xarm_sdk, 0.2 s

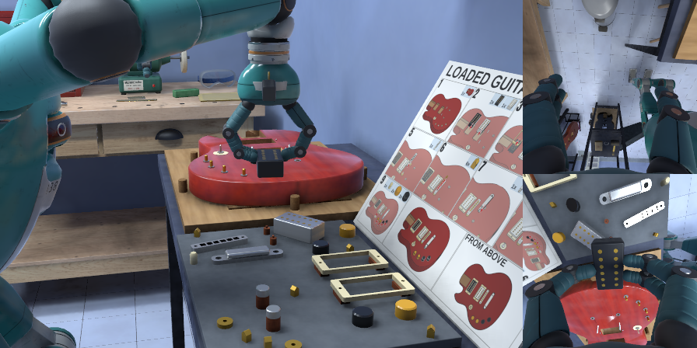R 490 -311 966, -1 -2 -100, -98 18 0, 33, tips 0 -26 129, 12 24 131, -12 24 130. L 341 417 1026, 0 0 -100, 0 -100 0, 126, tips 0 75 145, 12 -74 147, -12 -74 147. Base. Camera 287 -1158 1209, 21 93 -29, 98 -22 0
right.set_servo_cartesian([489.6, -310.7, 966.5, 179.8, -1.1, -100.5])
right.set_gripper_position(223)
right.move_thumb(0.0, -26.4, 129.2)
right.move_index(11.5, 23.8, 130.5)
right.move_middle(-11.5, 23.7, 130.5)
left.set_servo_cartesian([340.6, 417.3, 1025.9, -179.8, -0.3, 0.0])
left.set_gripper_position(850)
left.move_thumb(0.0, 75.1, 145.4)
left.move_index(11.5, -74.1, 146.5)
left.move_middle(-11.5, -74.1, 146.5)
base.move(0.0, 0.0, 0.0)

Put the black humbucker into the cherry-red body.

right.set_servo_cartesian([497.8, -261.2, 975.5, 179.8, -0.6, -86.0])
right.set_gripper_position(122)
right.move_thumb(0.0, -18.9, 126.1)
right.move_index(11.5, 17.3, 128.3)
right.move_middle(-11.5, 17.2, 128.3)
left.set_servo_cartesian([340.7, 417.4, 1025.8, -179.9, -0.3, 0.0])
base.move(0.1, 0.0, 0.0)
